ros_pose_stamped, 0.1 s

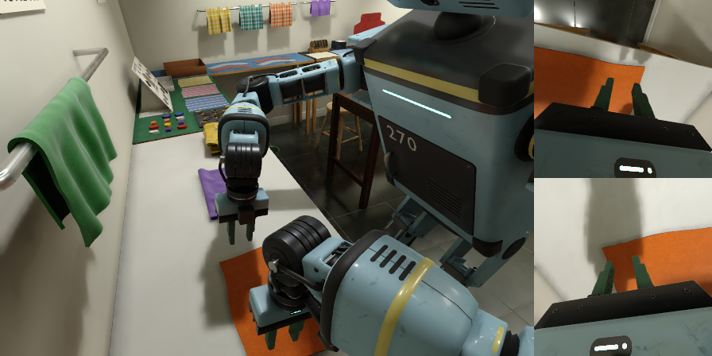R 515 -69 865, 14 0 -99, -99 -1 -14, 33. L 508 178 863, 13 0 -99, 99 2 13, 33. Base. Camera 585 399 1349, -25 -79 -56, -94 33 -5
right_pose: {position: {x: 0.5154, y: -0.0692, z: 0.8647}, orientation: {x: -0.710, y: 0.701, z: -0.049, w: 0.047}}
right_gripper: {position: 0.0328}
left_pose: {position: {x: 0.5078, y: 0.1784, z: 0.8632}, orientation: {x: 0.699, y: 0.712, z: 0.045, w: 0.045}}
left_gripper: {position: 0.0331}
base: {forward: 0.0000, left: 0.0000, turn_left: 0.000}

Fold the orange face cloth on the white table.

right_pose: {position: {x: 0.5313, y: -0.0679, z: 0.8527}, orientation: {x: -0.711, y: 0.702, z: -0.026, w: 0.028}}
left_pose: {position: {x: 0.5237, y: 0.1788, z: 0.8513}, orientation: {x: 0.700, y: 0.713, z: 0.022, w: 0.024}}
base: {forward: 0.0000, left: -0.0001, turn_left: 0.000}
